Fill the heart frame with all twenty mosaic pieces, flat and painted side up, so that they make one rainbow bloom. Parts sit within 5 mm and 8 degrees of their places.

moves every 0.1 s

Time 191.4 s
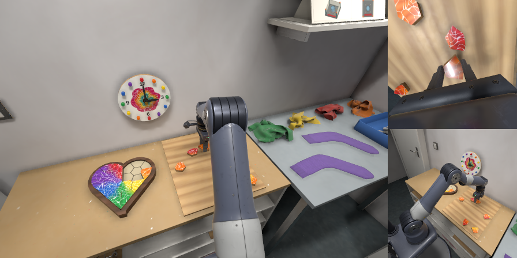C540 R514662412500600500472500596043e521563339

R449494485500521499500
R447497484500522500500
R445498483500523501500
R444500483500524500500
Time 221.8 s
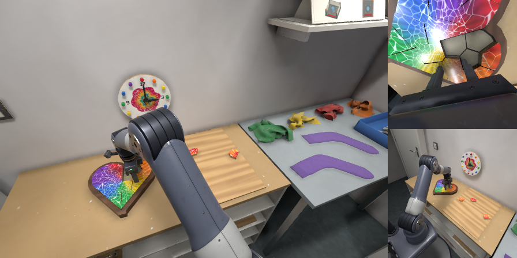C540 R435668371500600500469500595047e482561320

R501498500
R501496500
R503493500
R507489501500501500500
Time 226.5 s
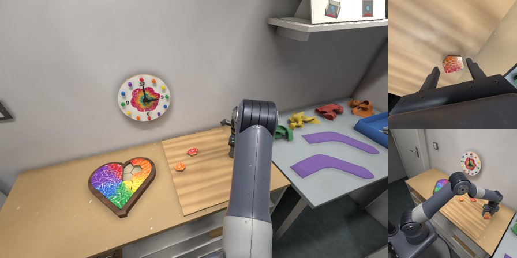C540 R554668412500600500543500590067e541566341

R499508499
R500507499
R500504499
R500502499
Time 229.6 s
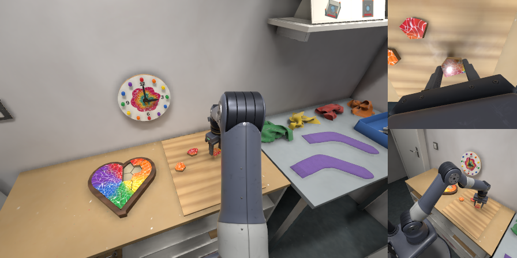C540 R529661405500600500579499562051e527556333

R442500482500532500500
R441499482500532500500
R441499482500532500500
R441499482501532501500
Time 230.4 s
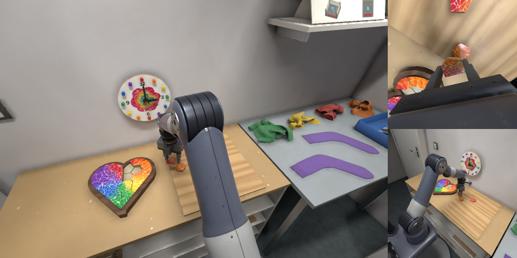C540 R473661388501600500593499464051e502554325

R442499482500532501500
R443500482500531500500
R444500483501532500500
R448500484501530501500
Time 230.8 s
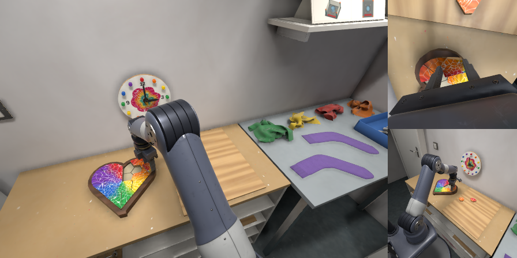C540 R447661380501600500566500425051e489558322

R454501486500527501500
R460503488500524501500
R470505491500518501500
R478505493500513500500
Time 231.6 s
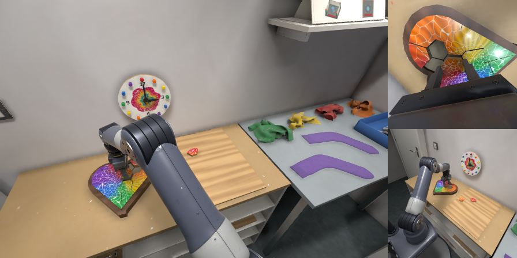C540 R425664373500600501528500404051e478566320

R501499500500500500500
hold
hold
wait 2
R502499499
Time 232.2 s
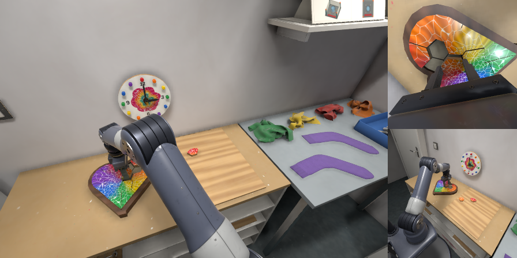C540 R425664373500600500528500404051e477566320

R503499499
hold
hold
hold
hold
R501499500
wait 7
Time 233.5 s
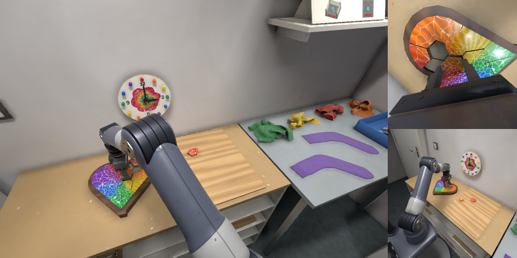C540 R425664373500600500528500404051e478566320

R501499499500501500500
R501501499
R501504499
R502505499
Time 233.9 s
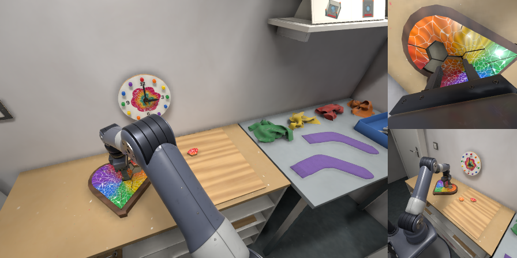C540 R425665373500600500527500404051e477566320

R502505499
R501504499
R501503499
R500502498
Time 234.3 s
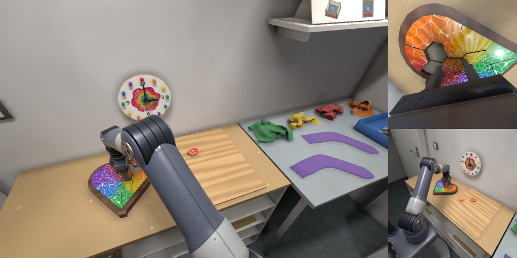C540 R425667373500600500527500404051e477567321

R500501497
hold
hold
R501499499
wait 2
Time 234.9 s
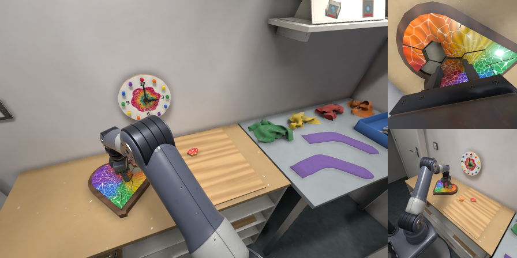C540 R425668372500600500527500404051e477567321

R501499499500500501510
R501499500500500501507
hold
hold
R501498499
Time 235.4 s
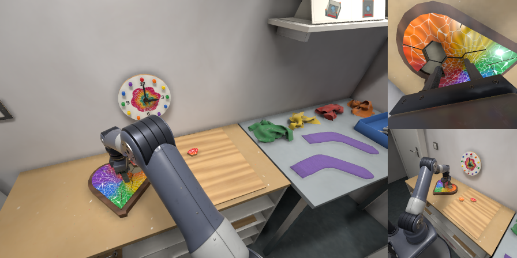C540 R425668372500600500527500404058e477567321

R501496499
R502494499
R505490501
R510487505
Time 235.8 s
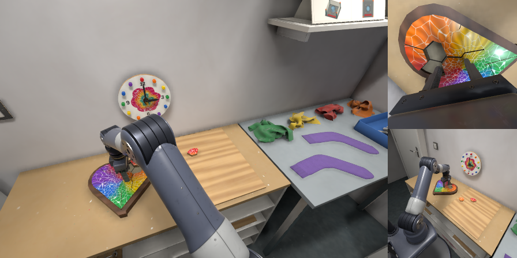C540 R426666373500600500527500404058e478566320

R521489511
R532493516
R543495522500501500500
R549498525
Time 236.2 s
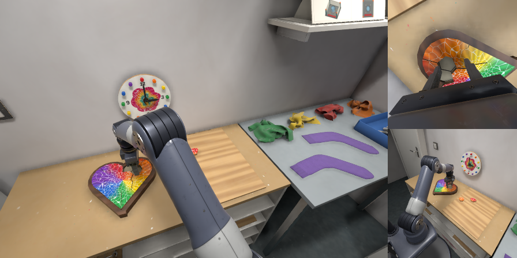C540 R438662380500600500526500404058e485562323

R553499527500501500500
R553499528500501500500
R552499527
R552499527500501500500
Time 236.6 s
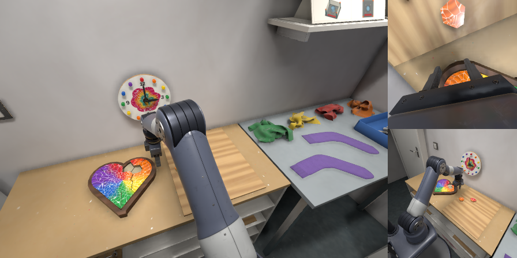C540 R458662391500600500525500403058e496560329

R553499528
R552500527
R550500526500501499500
R547499524
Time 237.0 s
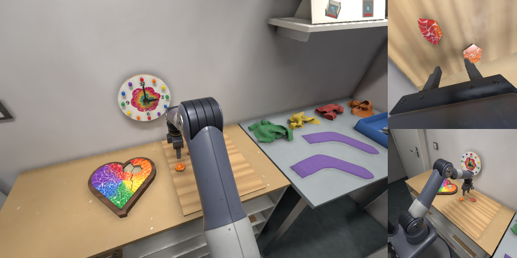C540 R483662405500600500524500403058e507562335

R542501521
R535503518500501500500
R527504514
R520505510
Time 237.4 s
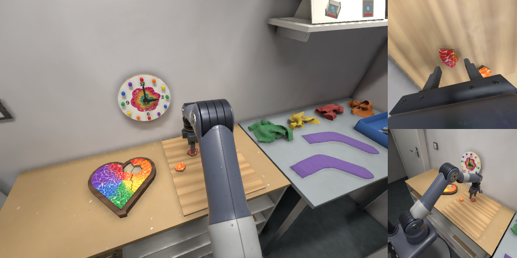C540 R499664413500600499523500403058e514566340

R512504505
R506502502
R502501501
hold
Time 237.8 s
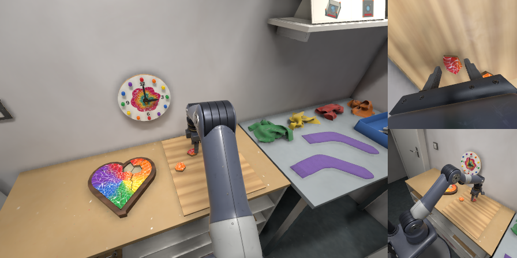C540 R502665415500600500523500403058e515568342

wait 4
R500499499
hold
hold
R500500499
R499500499
R499501499
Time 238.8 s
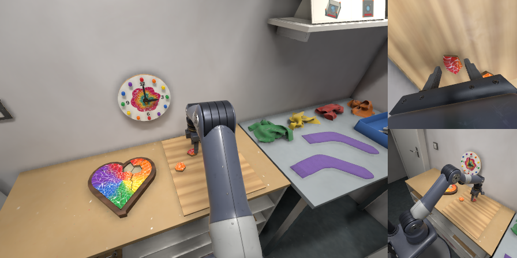C540 R502666415500600500523500403058e515568342

R499504499501499500500
R499507499
R500509499500499500500
R500509499
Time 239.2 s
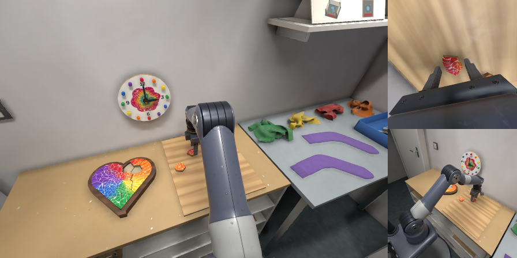C540 R502668415500600500524500403058e515569342

R500508499
R500507499
R501505499
R501503499
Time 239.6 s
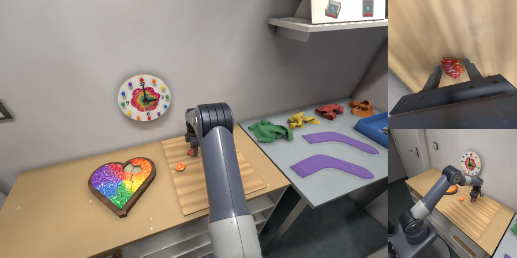C540 R501672415500600500524500403058e515570343

hold
hold
R500499499500500500460
R500499499500500500460
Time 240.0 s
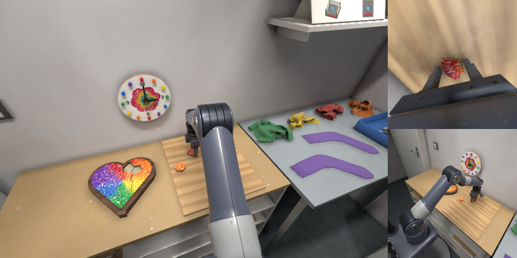C540 R502672415500600500524500403055e515570343

R500499500500500500460
R501499500500500500460
R501499499500500500490
R501497499500500500490
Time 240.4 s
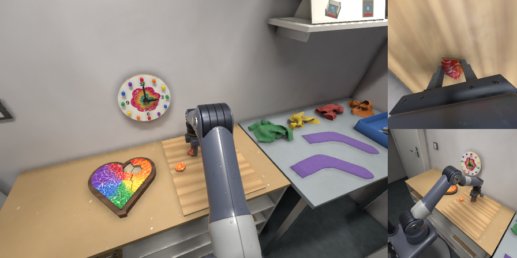C540 R502672415500600500524500403044e515571343

R500495499500500500490
R500491500
R500488499
R501487499
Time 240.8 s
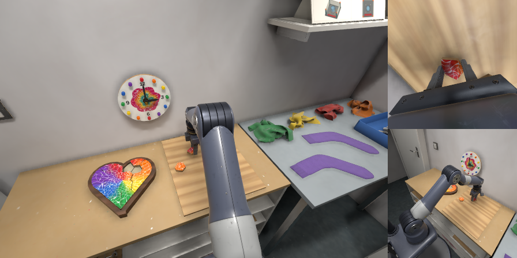C540 R502670415500600500524500403044e515569342

R501487499
R500490500
R500493500
hold
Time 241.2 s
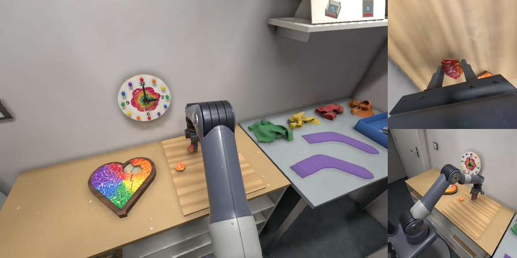C540 R502665415500600500524500403044e515567341

hold
hold
R496497497501499501500
R490495495501497501500
R477492491500493500500
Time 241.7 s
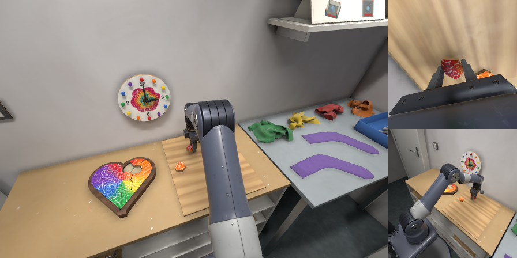C540 R500664414500600501525501403044e514566340

R464490487500489500500
R451491482500485500500
R443494479500483500500
R439497478500482500500
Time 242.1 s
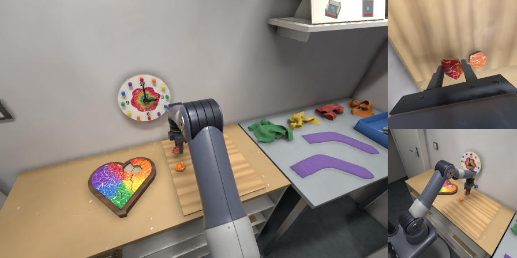C540 R479661407500600500546500411044e504564336

R440498478500481500500
R438499477500481501500
R439499477500482501500
R442499479500482500500
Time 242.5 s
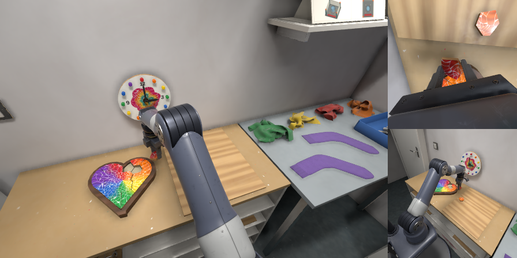C540 R452661397500600501569500428044e491566331

R445500480500482500500
R451502482500484501500
R459503485500487501500
R469505488500490501500
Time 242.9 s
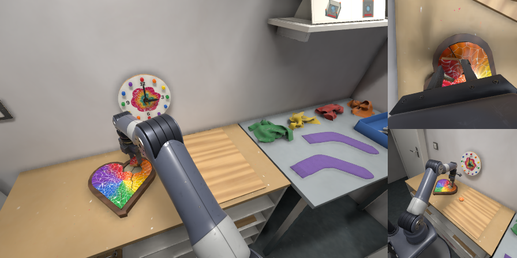C540 R430662389500600501585500447044e480572328

R476506491500492500500
R486505494500495500500
R493503496500497501500
R499500499500499501500
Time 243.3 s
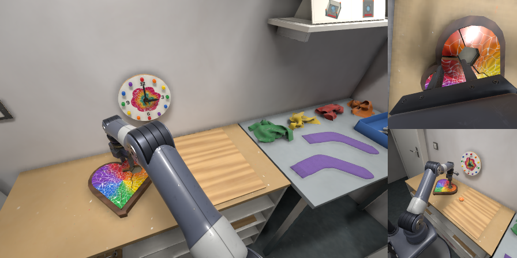C540 R422664386500600501589501454044e476575327

R501499500
hold
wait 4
R502498500
hold
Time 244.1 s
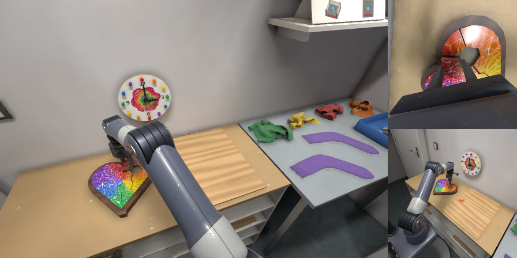C540 R422664386500600500589501454044e476576327

hold
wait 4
R501500499
R501501499
R501503499
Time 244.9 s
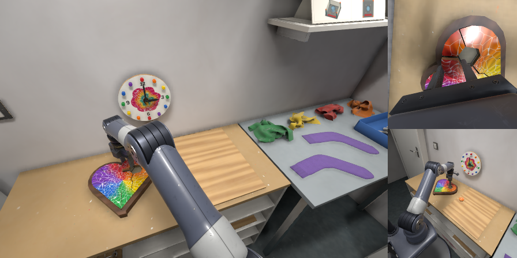C540 R422664386500600500589501454044e476576327

R501505499
R501507499
R501507499
R501506500
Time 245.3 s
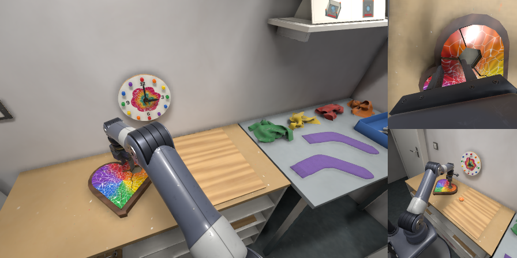C540 R422667386500600500589501454044e475577328

R501505500
R500504499
R500502499
R500500499
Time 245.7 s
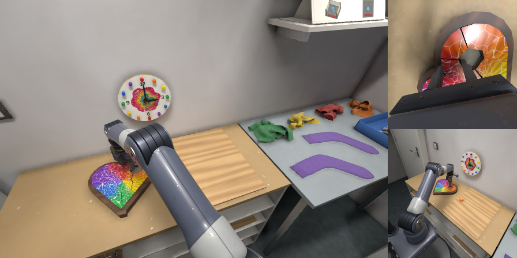C540 R422670386500600500589500454044e475578328

hold
R500499500500500500500
hold
hold
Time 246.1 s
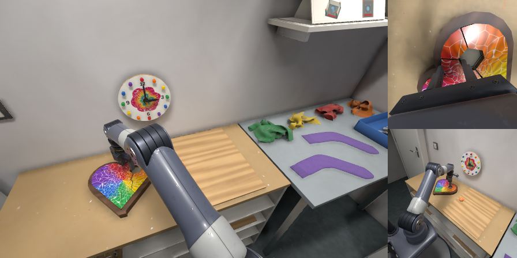C540 R422670386500600500589500454044e474578328

R500499500500500500510
R500499500500500500507
hold
R501499499
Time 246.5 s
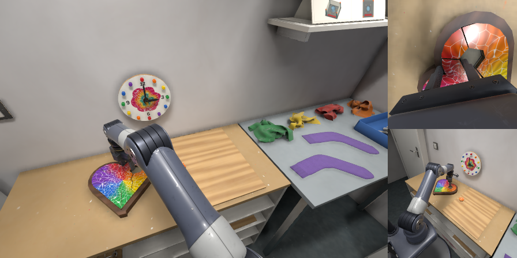C540 R422670386500600500589500454051e474579329

hold
R501497499
R502494500
R504488500500498500500
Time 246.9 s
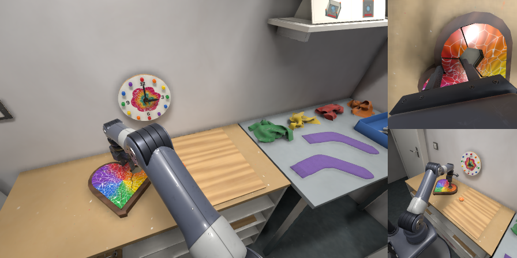C540 R422669386500600500589500454051e474578328

R508485500500496500514
R520485500500492500500
R533489501500487500500
R545492502500480501500
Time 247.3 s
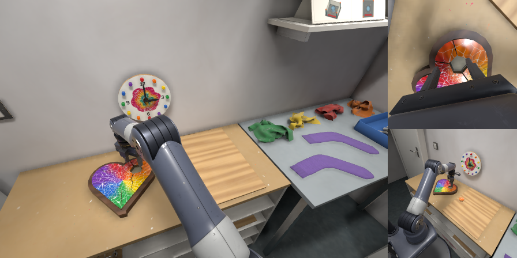C540 R432663387500600500595500470065e480571327

R554497502500475501500
R560498502500473500500
R561499502500473500500
R560499502499473500500
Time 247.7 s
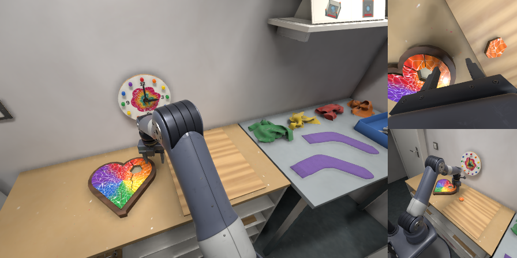C540 R455663388499600501600501505065e493560327

R556499501499474499500
R551500501500476499500
R543502501500479500500
R534504501500483500500
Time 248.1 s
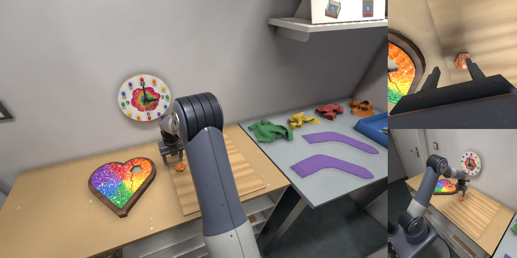C540 R478664389500600500590500543065e504555327

R525505501500488500500
R515505500500493500500
R507503500500496500500
R503501500
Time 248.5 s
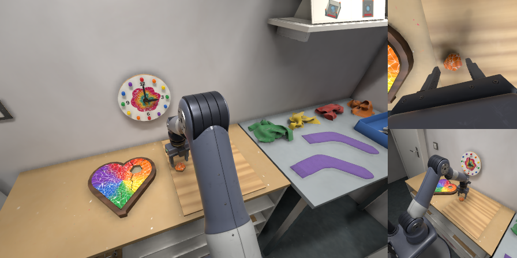C540 R484665390500600500586500552065e507555327

hold
R501499499
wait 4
R499500499
hold
